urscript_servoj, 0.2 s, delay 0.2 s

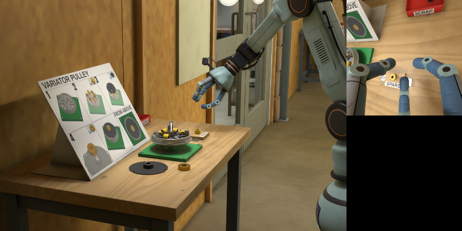R joints 35 11 108 67 51 38, 501 -159 119, 62 36 -70, -23 -77 -59, 35, tips 0 -25 146, 22 13 146, -22 13 147. Torso joints 176. Base. Camera -123 1498 486, 39 -89 -23, -92 -40 0
servoj([0.6193, 0.1906, 1.8931, 1.1683, 0.8956, 0.6618])
rq_move(192)
set_thumb([0.000, -0.025, 0.146])
set_index([0.022, 0.013, 0.146])
set_middle([-0.022, 0.013, 0.147])
set_torso([0.176])
set_base([0.000, 0.000, 0.0000])

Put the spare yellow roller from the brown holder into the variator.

servoj([0.7353, 0.2445, 2.0212, 1.2542, 1.1511, 0.7725])
